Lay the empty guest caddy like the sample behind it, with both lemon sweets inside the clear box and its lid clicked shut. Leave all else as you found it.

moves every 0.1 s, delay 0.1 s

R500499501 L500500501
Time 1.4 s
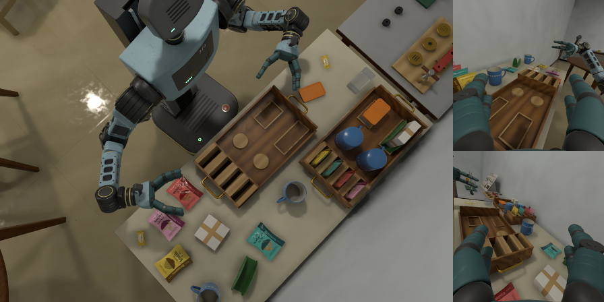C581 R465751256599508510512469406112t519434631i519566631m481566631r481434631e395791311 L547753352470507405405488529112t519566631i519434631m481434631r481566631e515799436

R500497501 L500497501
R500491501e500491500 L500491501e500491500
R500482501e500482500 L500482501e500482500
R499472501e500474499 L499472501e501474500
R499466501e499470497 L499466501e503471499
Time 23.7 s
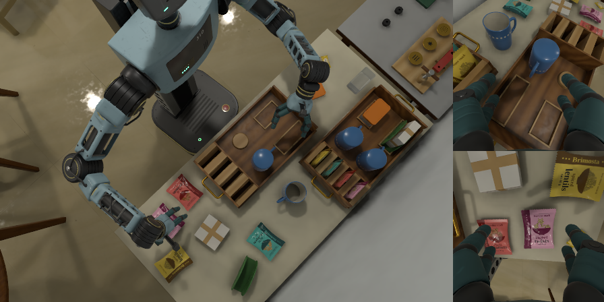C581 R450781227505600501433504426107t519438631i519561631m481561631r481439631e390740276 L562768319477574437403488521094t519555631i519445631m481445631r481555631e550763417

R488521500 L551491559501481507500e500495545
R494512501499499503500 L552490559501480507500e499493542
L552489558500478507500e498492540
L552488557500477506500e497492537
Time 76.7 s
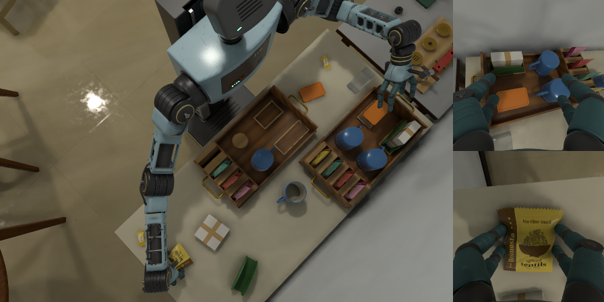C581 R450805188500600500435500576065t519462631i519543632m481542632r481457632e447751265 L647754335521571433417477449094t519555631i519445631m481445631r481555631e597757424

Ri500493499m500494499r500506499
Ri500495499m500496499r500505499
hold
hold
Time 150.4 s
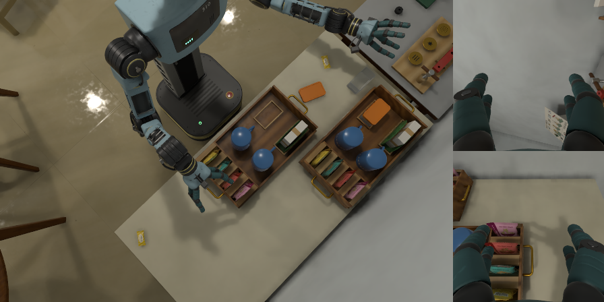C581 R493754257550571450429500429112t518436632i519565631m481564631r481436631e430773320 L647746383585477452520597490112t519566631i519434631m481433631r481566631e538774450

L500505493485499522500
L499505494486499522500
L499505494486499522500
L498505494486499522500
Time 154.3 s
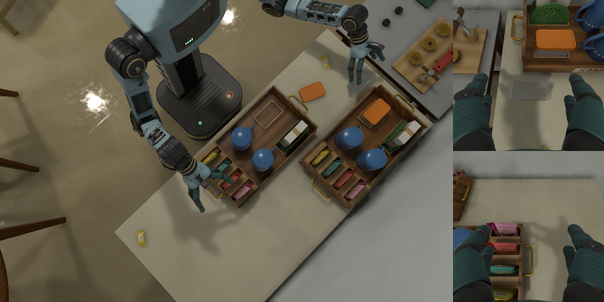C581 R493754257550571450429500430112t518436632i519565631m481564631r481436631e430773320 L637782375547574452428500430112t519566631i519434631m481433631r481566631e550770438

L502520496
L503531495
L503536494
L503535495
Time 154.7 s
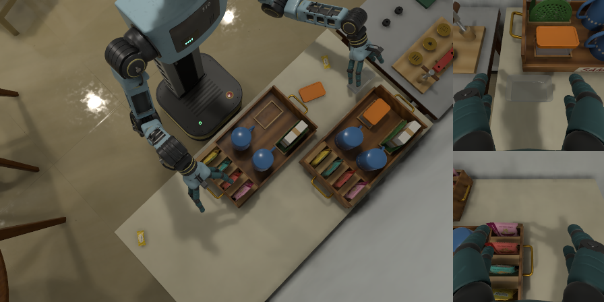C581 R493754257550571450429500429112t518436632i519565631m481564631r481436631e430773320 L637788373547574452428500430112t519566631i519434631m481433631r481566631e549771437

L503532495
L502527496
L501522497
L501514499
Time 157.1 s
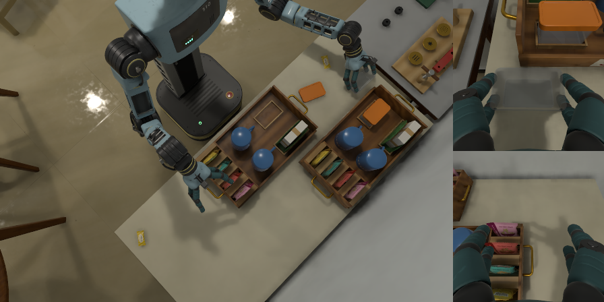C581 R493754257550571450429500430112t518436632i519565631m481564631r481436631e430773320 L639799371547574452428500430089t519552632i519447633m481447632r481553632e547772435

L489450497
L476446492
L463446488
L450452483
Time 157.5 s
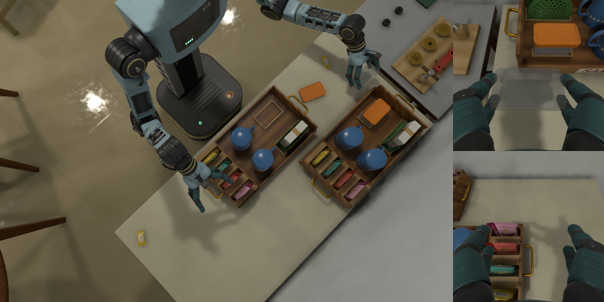C581 R493754257550571450429500430112t518436632i519565631m481564631r481436631e430773320 L635785370547574452428500430089t519552632i519447633m481446632r481553633e548771435

L441458480e487507495
L434467478
L431473477
L429480476
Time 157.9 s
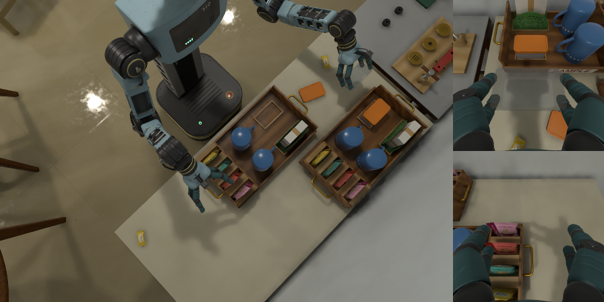C581 R492754257550571450429500430112t518436632i519565631m481564631r481436631e430773320 L615772363548574452429501430089t519552632i519447633m481446632r481553633e543774433

L428484476499500500500
L426489475
L426492475e475508490
L426495475e476507490
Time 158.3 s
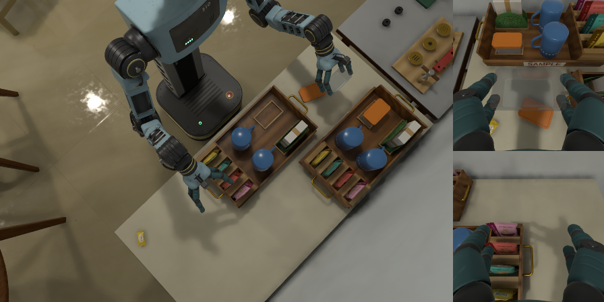C581 R492754257550571450429500430112t518436632i519565631m481564631r481436631e430773320 L593767354548573452429501430089t519552632i519447633m481446632r481553633e535777430

L426498475e476506490
L426503475e474505490
L426507476e472505491
L428513476e471504494
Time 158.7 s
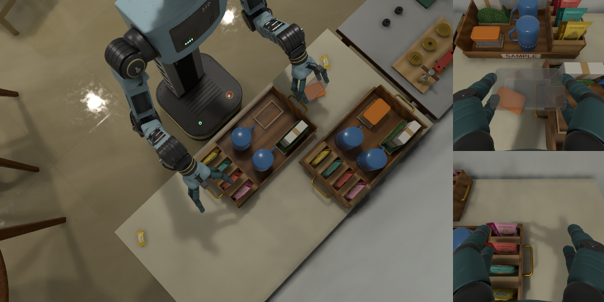C581 R492754257550571450429500430112t518436632i519565631m481564631r481436631e430773320 L571768346548573452429501430089t519552632i519447633m481446632r481553633e528779427

L430521477e471504498
L436530479e472504504
L443537482e475503509
L458543487e481503515
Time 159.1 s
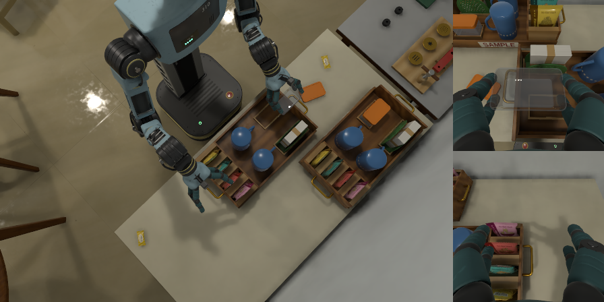C581 R492754257550571450429500430112t518436632i519565631m481564631r481436631e430773320 L551776339548573452429501430089t519552632i519447633m481446632r481553633e519780427

L472546492e487502518
L485545497e493502520
L493540499e497501517
L498527501
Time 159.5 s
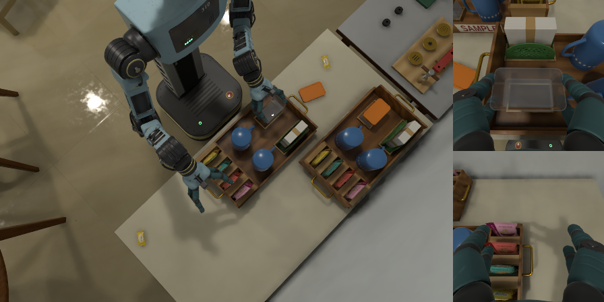C581 R492754257550571450429500430112t518436632i519565631m481564631r481436631e430773320 L544789336548573452429500430089t519552632i519447633m481447632r481553633e516780432

hold
hold
hold
hold
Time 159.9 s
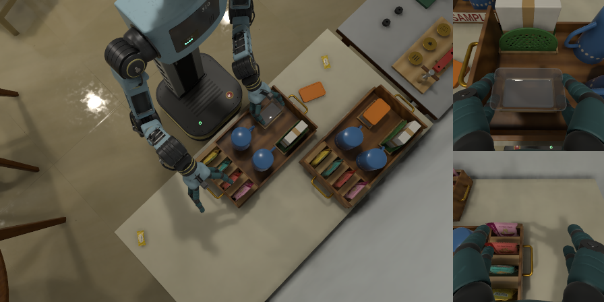C581 R492754257550571450429500430112t518436632i519565631m481564631r481436631e430773320 L544793336548573452429500430089t519552632i519447633m481446632r481553633e516780434

L500500501
hold
L499502501
L499504501501499501500
L499506501
L499507501
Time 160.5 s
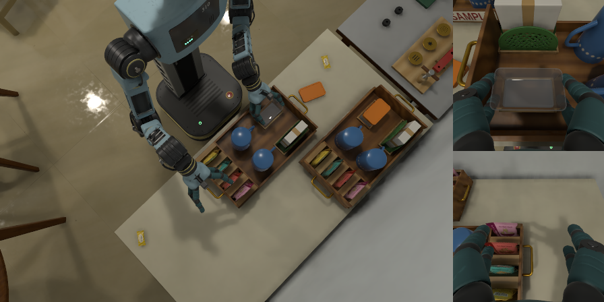C581 R492754257550571450429500429112t518436632i519565631m481564631r481436631e430773320 L544794336547574452429500430089t519552632i519447633m481446632r481553633e515781434

L500507501
L500507501
L500507501
L500507502
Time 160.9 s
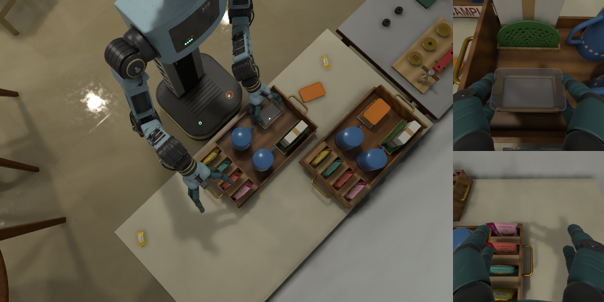C581 R492754257550571450429500430112t518436632i519565631m481564631r481436631e430773320 L544797336547574453429500429089t519552632i519447633m481447632r481553633e515781435

L500507502
L500507501
hold
hold
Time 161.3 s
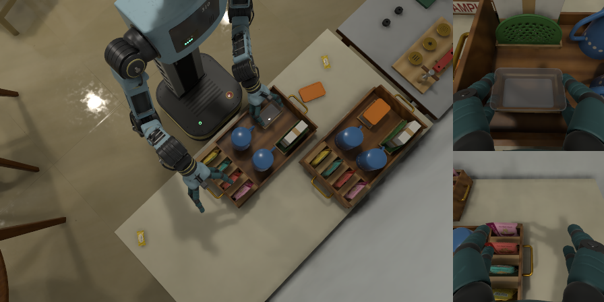C581 R492754257550571450429500430112t518436632i519565631m481564631r481436631e430773320 L544799336547574453429500429089t519552632i519447633m481446632r481553633e515781435

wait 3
Rm500501500
Rt500499500i500501500m500502500r500499500
Rt500498500r500498500
Ri500501500
hold
hold
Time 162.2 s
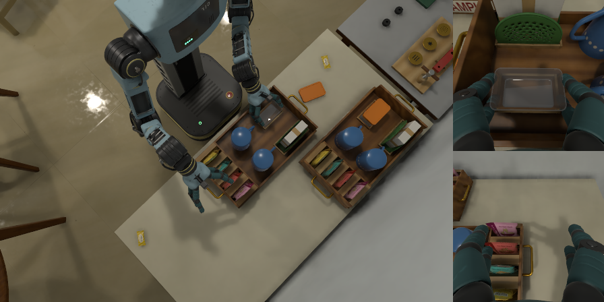C581 R492754257550571450429500430112t518434632i519566631m481566631r481434631e430773320 L544799336547574453429500429089t519552632i519447633m481446632r481553633e515781435

hold
hold
L500500501
hold
hold
hold
L500500501
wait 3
R491502496500502500500t500507500i500493500m500493500r500507500 L500501501t500496501i500506501m500507501r500492501
R482506490501504500500t500512500i500488500m500488500r500512500 Lt500499500i500502500m500502500r500498500
R470511482501507500500i500489500m500489500r500511500 L500502501t500501500i500499500m500499500r500501500
R461514477501510500500t500510499i500489499m500490499r500510499 L499500502t500503500i500497500m500497500r500503500
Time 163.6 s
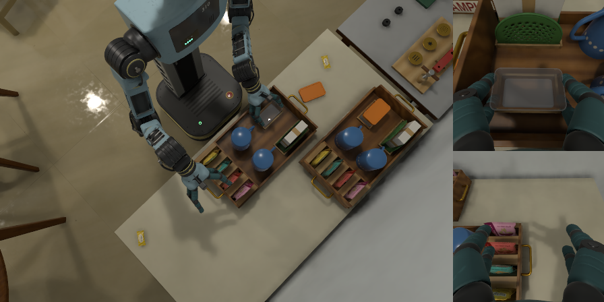C581 R490755255549571449428500431099t518443632i519558632m481558632r481442632e429773321 L544799336547574453429500429091t519553632i519446632m481446632r481554632e515781435

R452517472501512501500t500510499i500489499m500490499r500510499 L498490503t500506501i500495501m500495501r500505501
R447519469501513501500t500510497i500489497m500489497r500511498 L496477505t500508500i500493500m500493500r500507500
R443521467501514501500t500512489i500488489m500488490r500512491 L495461507i500496499m500494499r500507499
R441521466501514501500t500517483i500483483m500484485r500515486 L496450510t500502499i500498499m500498499r500503499e499500487
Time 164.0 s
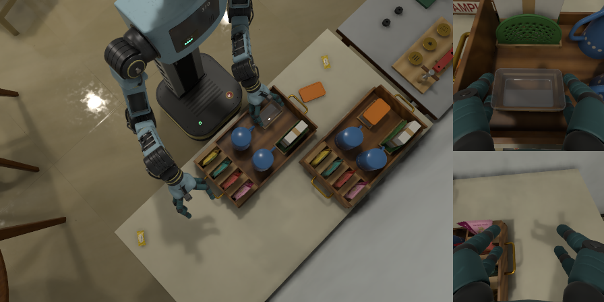C581 R475760245542572445420501440073t519456630i519545630m481545630r481454630e423774324 L543795337547574453429500429105t519561632i519440633m481439632r481560632e514781434

R441521465501514502500t500515484i500485484m500485484r500516483 L506443516i500499499e504499486
R441521465502514502500t500510489i500489488m500488487r500512486 L519443521500500499500e510499487
R441521465502515502500t500499500i500499499m500499498r500501498 L537451526e516499493
R441521466501515501500t500503498i500494497m500494497r500505498 L551462529499500499500t500501500e521499500
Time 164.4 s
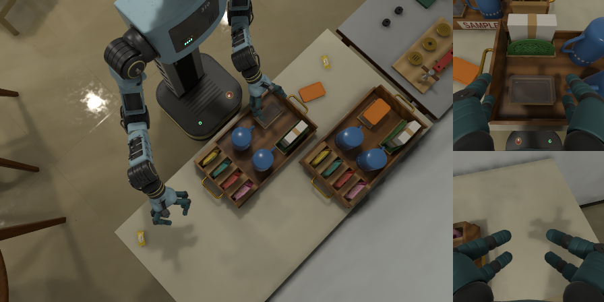C581 R457767234533573441412501452039t519473612i519528613m481528613r481471613e419773324 L545779341547574452429500430107t519561631i519439632m481438631r481562632e516780431

R441521465501515501500t500501499i500499499m500499499r500501499 L561471531e525499505
R441521466501515501500t500504497i500496497m500495497r500505497 L565475532499499498500e526498506
R443521466501514502500t500504498i500495497m500494497r500507496 L566476533499499498500e527497505
R445520468501513502500t500500499i500501500m500501500r500500499 L567477532e527496504
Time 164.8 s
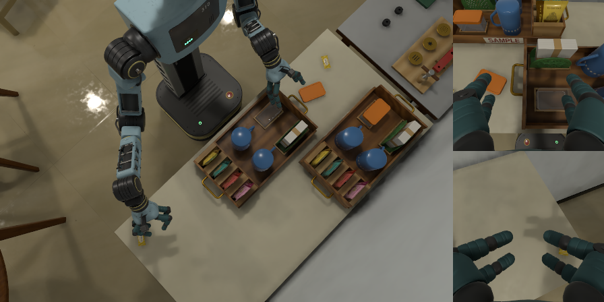C581 R439774222524575438406502466035t519474611i519525611m481525612r481474612e416771321 L563770350547573451429500430108t519562631i519439631m481438631r481562632e524780433

R451520471501512502500t500501499i500498499m500499499r500502499 L567477532499500498500e529494502
R457520475501511501500t500498501i500503500m500503500r500497500 L567477532e530493501
R469523482500508501500 L565477532499499498500e531492500
R480524489500506501500 L563478531
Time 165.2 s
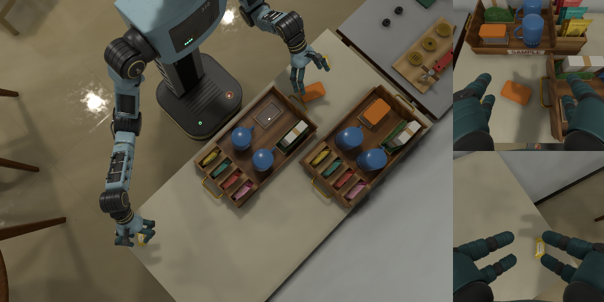C581 R424781213515576437402501478034t519475611i519525611m481525611r481475611e414769318 L584763360548572451428500430108t519562631i519439631m481438631r481562632e533778433

R490519495t500499500 L558480529499499498500
L552483526
L544485522
L536487518
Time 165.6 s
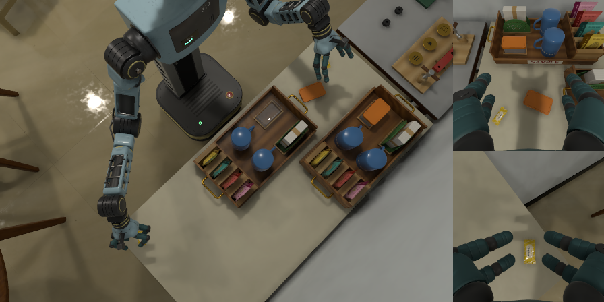C581 R421787210512576436402500481037t519474611i519526611m481526611r481474611e414769318 L601757369549571450429500430108t519562631i519438631m481438631r481562632e541775433

L524491513
L513495508
hold
hold
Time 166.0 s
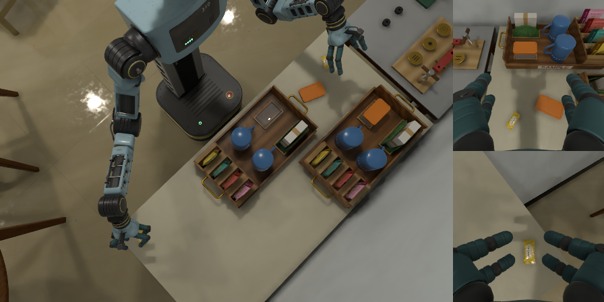C581 R421787210512576436402500482037t519473611i519526611m481526611r481474611e414769318 L609754373550571450429500430108t519562631i519438631m481438631r481562632e545773433

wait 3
L500500501
R500498502 L500501501
hold
hold
L500500502
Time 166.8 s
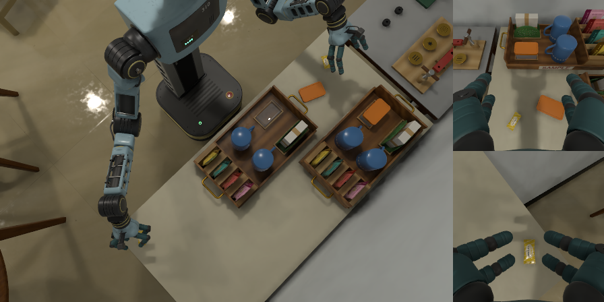C581 R421787211512576436402500482037t519473611i519526611m481526611r481474611e414769318 L609754373550571451429501429108t519562631i519438631m481438631r481562632e544773433

hold
hold
R501510499
R501522497
R501533495
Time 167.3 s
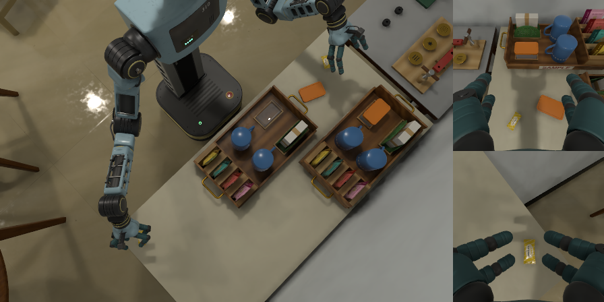C581 R421789210512576436402500482037t519473611i519526611m481526611r481474611e414770318 L609754373550571451429501429108t519562631i519438631m481438631r481562632e544773433

R500539494
R500538494
R500535495
R500529496
